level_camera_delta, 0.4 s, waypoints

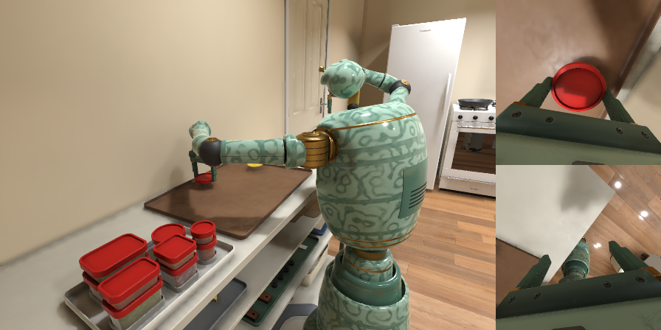R 477 210 1434, 0 100 1, 97 0 23, 110. L -212 432 1121, 0 100 1, -85 -1 52, 93. Base. Camera 484, -1 33 95, 100 5 0

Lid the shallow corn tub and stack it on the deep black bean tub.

R500500500 L615486616500500500490 B500500500
